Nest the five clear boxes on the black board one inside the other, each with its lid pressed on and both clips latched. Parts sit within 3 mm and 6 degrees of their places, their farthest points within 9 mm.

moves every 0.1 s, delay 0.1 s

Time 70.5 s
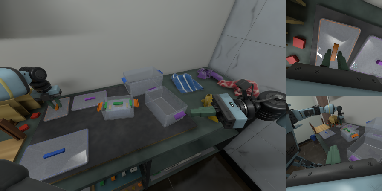C539 R544573314404527510510500599000e636555241 L373618360499600498591502542014e374550284

hold
hold
L501497500
L503493500500499500500
L510488499500496500500
L519484499500492500500
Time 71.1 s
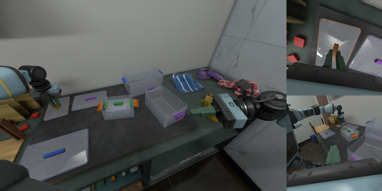C539 R544573314404527510510500599000e636555241 L374616360499600498590502543012e373549284

L529480498500488500500e500489501
L538479497500485500500e501489501
L544479497500483500500
L547481497500482499500
L547481497500482499500
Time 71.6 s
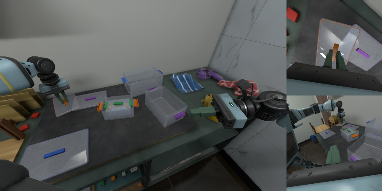C539 R544573314404527510510500599000e636555242 L394606359499600499575502566012e374545285

L547482497499482500500
L547484497499481500500
L547487496500481500500e513491513
L547490497500481500500e516491515
L547493497500481499500e518494517
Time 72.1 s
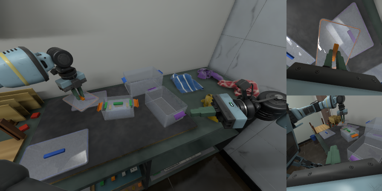C539 R544573314404527510510500599000e636555241 L420597357499600499548501588012e379542291

L547497497500481499500e519496516
L546499496500482500500e521498517
L547499497500482500500e523497517
L546501497499481500500e527497518
L546499497500481499500e526497516
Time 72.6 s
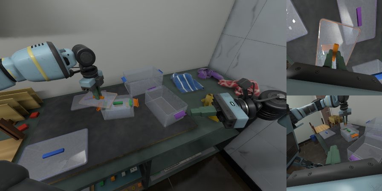C539 R544572313404527510510500599000e636555241 L446595356499600499514501599012e391538300

L544501497500483499500e528497516
L537504497500486500500
L529501498500488500500
L518502498500492500500
L509503500
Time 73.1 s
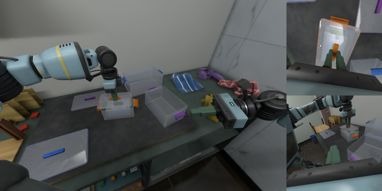C539 R544572313404527510510500599000e636555241 L467596354500600499487501599012e404538308

L503502500500499499500
hold
hold
hold
L500502501
L500505501
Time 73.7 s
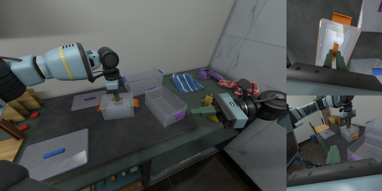C539 R544572313404527510510500599000e636555241 L468597354500600499485501599012e406538308

L500508500
L500510500
L500511500
L500510500
L500510500
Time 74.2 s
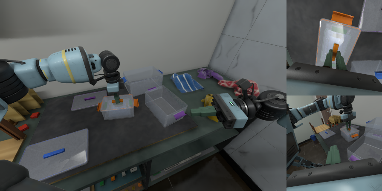C539 R544572313404527510510500599000e636555241 L468600355500600499485501599012e406540309

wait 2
L500508500
L500506500
L500500500
L500491500
L503479499500498500500e503487500
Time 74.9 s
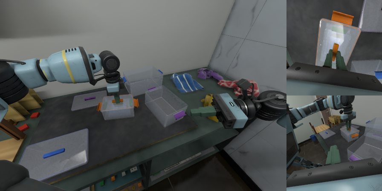C539 R544572313404527510510500599000e636555241 L468600355500600499485501599012e406540309

L507470497500496500500
L513467495500493500500
L518468494500490500500
L524471492500486500500
L529475490500484500500
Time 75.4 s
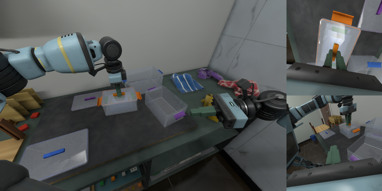C539 R544572313404527510510500599000e636555241 L474586353500600499474501597012e410533309

L531477489500483500500e522484503
R500500501 L531479489500483500500e525483503
R501501506 L531481489500483500500
R503502511500501500500 L531486489500483500500
R504502518500502500500 L530490489500482500500
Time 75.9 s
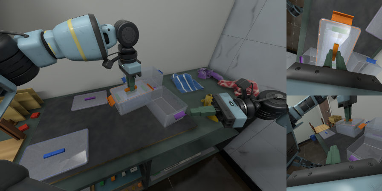C539 R545573315404527510510500599000e635555242 L490574347500600500445500583012e422525311

R506503526500502500500 L530492489500482500500
R508504533500503500500 L531493490500483500500
R509505538500504500500 L531494490500483500500e526490498
R509505541500504500500 L531494489500483500500
R509505541500504500500e482500523 L530493489500483500500
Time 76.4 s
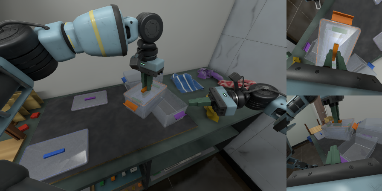C539 R548574330405527514515500599000e630557251 L508570342500600500420500560012e436521312

R509505540500504500500 L530494489500483499500
R509504538501504500500 L529494490501483500500
R507504531501504500500 L526495491500485500500
R506504524500503500500 L522495492500488500500
R504502517500502500500 L514497494500492500500
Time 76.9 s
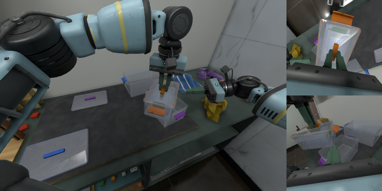C539 R553577351406526521521499598000e619558263 L524566336500600500405500532012e451518310

R502501511 L508498497500495500500
R501501505500501500500 L504499499
hold
hold
hold
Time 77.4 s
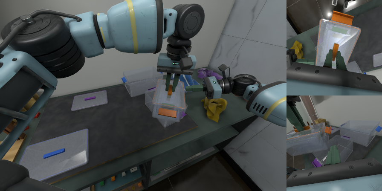C539 R554578356406526523524500597000e615559267 L528566335500600500403500523012e456518309

R490500502
R479499505
R471499506
R469499507
R471499506e488496510
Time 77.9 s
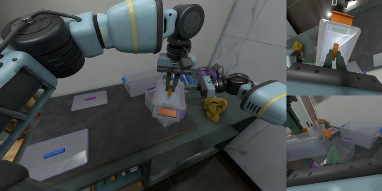C539 R546577358406526523524500597000e612559269 L528566335500600500403500523012e456518309

R477498505
R487490505
R497482505
R501479505
R501479504
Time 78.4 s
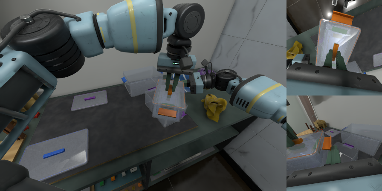C539 R537573361406526523524500597000e607556273 L528565334500600501403500523012e456518309

R500483499
R498485492
R497489485
R496491481
R495492480
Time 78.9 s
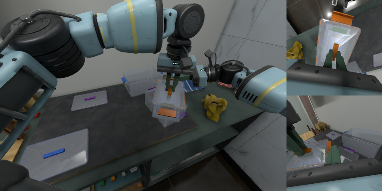C539 R536564359406526524524500597000e609552272 L529565334500600500403500524012e456518309

R492491481 L499501505501498500500
R491493484
hold
hold
hold
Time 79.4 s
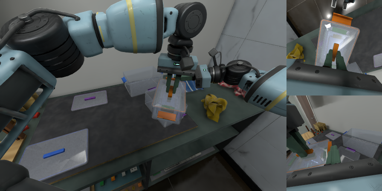C539 R537562355408527527528499596000e615550268 L528565332500600499403500526012e455518309

R490498485
R489497483499495500500
R490497484
hold
hold
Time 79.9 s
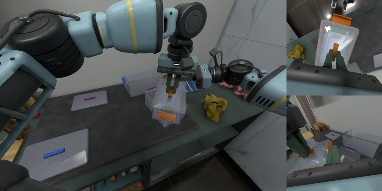C539 R537561354408527528528498596000e616550267 L528565331500600498404500526012e455518309

hold
R491499491
R492499496
R495500502
R499500507
R508501510
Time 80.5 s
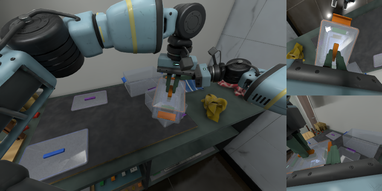C539 R536561356407527526526499596000e613550269 L528565333500600499403500525012e455518309

R519503510
R532506503e503501498 L500499502
R538508493e514502489 L501499504
R528511479e525505478 L503499510
R511516467 L505499518
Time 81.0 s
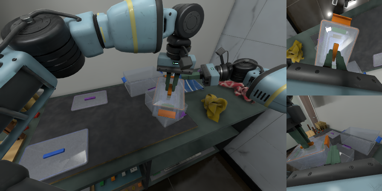C539 R548563358406527523524499597000e613551269 L528566335500600501403500523012e456518309

R497519460 L507500527
R490521456 L508500531
R488520455 L507499526
R488520455e521507469 L505499518
R485518458e516504475 L502499510
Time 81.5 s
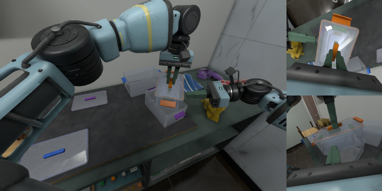C539 R548574337407527523524499597000e629557252 L532566349500600500403500523012e468522306

R481515466e509504484
R471509485e497503504
R464503503e488501519
R466500509e485500523 L500500501
R474497508e488498518
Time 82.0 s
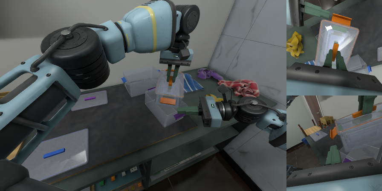C539 R535581324406527523524499597000e631558249 L532566351500600501403500523012e471523306

R486490501e495493509
R495483495e501488501
R499480493
R499480493
R499482498
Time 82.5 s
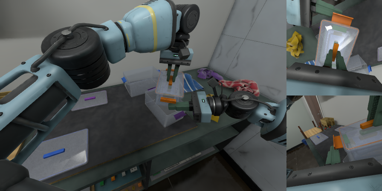C539 R527574324406527523524499597000e629554253 L532566352500600501403500523012e471523305

R502483507
R504486514
R505489518
R505489519
R506489520
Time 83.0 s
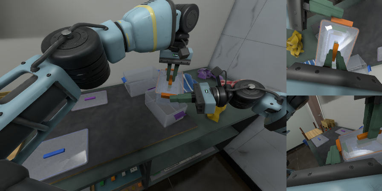C539 R528567327406527521522500598000e627550255 L532565353500600501402500522012e471523305

R506490517
hold
hold
hold
R505494511
R505495509
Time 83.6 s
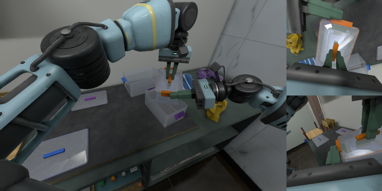C539 R528566329406528519520501598000e626550257 L531564354501600503402500521012e471523305

R505496506
R504498503
R503500500
R502502496
R504503491
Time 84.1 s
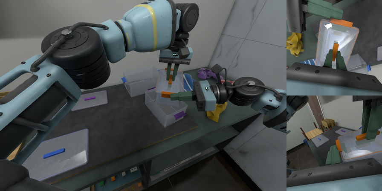C539 R528566327406527521522500598000e627550255 L532565353500600502402500522012e471523305

R508504486
R517503482e514499479 L499499499
R525500482 L498499498500501500500
R527500483500501500500 L492500496499504500500
R522503485500503500500 L486501494499507501500e479493505
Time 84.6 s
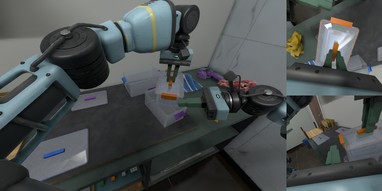C539 R536567320406527523524499597000e634551246 L532566351500600501403500524012e470523306

R506505489500506500500 L478501491499511501500e469493508
R489508491500508500530 L471501488498514501500e462496510
R476510493500509500500 L466503487498516501500e457498509
R468511495500511500500 L464504486498518502500e460499507
R465512494500511500500 L464503485498518502500e462500505
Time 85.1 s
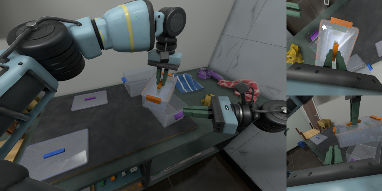C539 R536571314410526534536499593012e637550238 L519567346498600499411499545012e452521310

R465511493500511500500 L464502485498518502500e461500502
R466510494500512500500 L464502485498518502500e463500500
R468511495500512500500 L464504485497517502500e465503499
R468512495500512500500 L468507487498516502500e469506499
R468512495500512500500e458486540 L473512489498514501500e472507498
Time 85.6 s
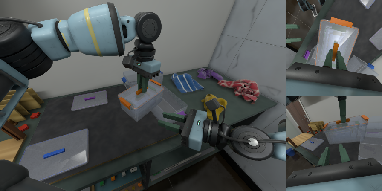C539 R517577310419526553555500584030e626530254 L499569337494600496431499573012e431521311

R468512495500512500500 L480521492498510501500e479508499
R468512495500512500500 L487529495499506501500
R467512494500512500500 L494536497500503501500
R468512494500511500500 L498540499
R468511495500511500500 L500537500
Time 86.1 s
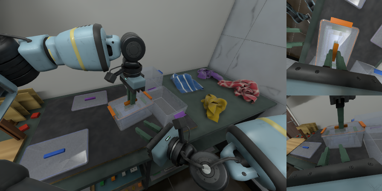C539 R499584307433526569572500569030e600529275 L490583333491600496445499583012e421528312

R469511497500511500500e448515522 L500530500
R471509502500509500500 L500521500e499507501
R473507509501506500500 L500513499
R476507517500503500500 L501507500
R479507523500501500500 L500508500
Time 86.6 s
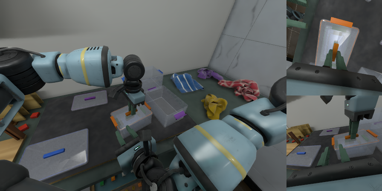C539 R482590307446526580583500556030e574536285 L489598333491600496445499583012e421534313

R482504524 L500508500
R485503520500500500500 L500508500
R489503514
R493502510 L500506500
hold
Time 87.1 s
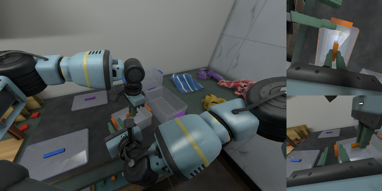C539 R473592318447526581583500555030e567540287 L489601333491600496445499583012e421536313

hold
hold
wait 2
R501500502
hold
hold
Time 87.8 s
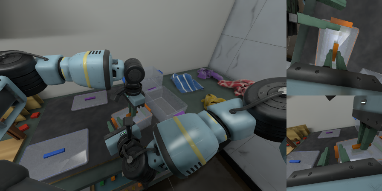C539 R472592320447526581583500555030e567540287 L489600333491600496445499583012e421536313

hold
R499506502
R498511503
R498512502
R498509500
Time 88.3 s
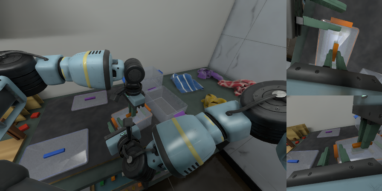C539 R471595321447526581583500555030e566542287 L489600333491600496445499583012e421536313

R494505497
R490503494
R489503493
R485502490
R482502488 L501506501500500500500
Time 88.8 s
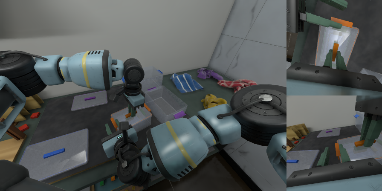C539 R469596319449525582585498553032e563544287 L489600333491599496445499584012e420536313

R481502486 L503506502
R488502491
hold
hold
R500500501
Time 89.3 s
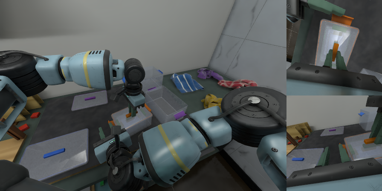C539 R464597315447526581583499555030e558545287 L489600333491599495445499584012e421536313

hold
R499505501
R499510501e500511500
R500512501e503516500
R501512501e504516500
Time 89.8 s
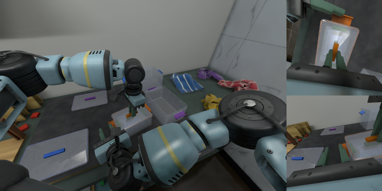C539 R463599315446526580583500556030e558548287 L489601333491599495445499584012e421536313

R504503498e504507500
R506491494
R510481490500501500500 L499504500
R513477489500502500500 L498502500
R518480498500504500500 L494499502500501500500
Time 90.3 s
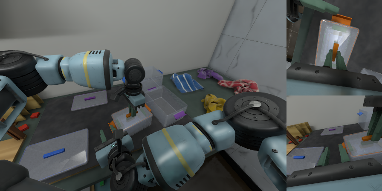C539 R467596312447526581584500554030e561549287 L489600333491599495445499584012e421536313

R522486511500506500500 L488496505500502500500
R524492523500507500500 L478495509500503500500
R525497530500508500500 L470497512500504500500
R521499535500507500500 L466499513500504500500e475500492
R515500538500504500500 L465499514500504500500e476498491
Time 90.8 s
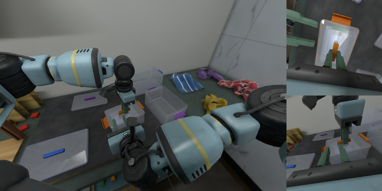C539 R479590322458526587590500544030e570544287 L478599337491600496450499586012e413536311

R511501539500502500500 L465499514500504500500
R507502539 L466500514500504500500
R501503537e499500500 L470501512500504500500
R496503534e493500501 L475501510500504500500
R492504530 L485504506
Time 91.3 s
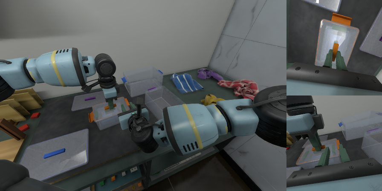C539 R482591343460526588591500541030e574544286 L460600344491600497457499590012e400538306

R490505526 L493506503
R491503518 L499505501
R495503512 L500506500500500500500
R497502506
hold
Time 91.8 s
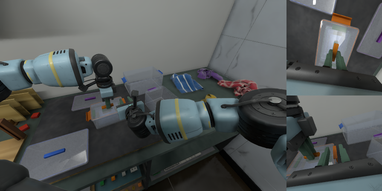C539 R478593354460526588591500541030e567546287 L457601346490599496458499591012e398538305

hold
R501505502
R501510503
R500511502
R501508502
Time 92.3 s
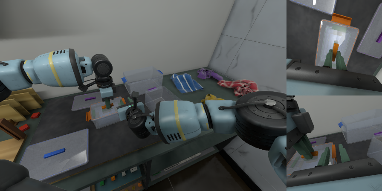C539 R478596355460526588591500541030e567548287 L457601346490599496458499591012e398538305

R506505504
R511503506
R513503506
R517503508
R520502510
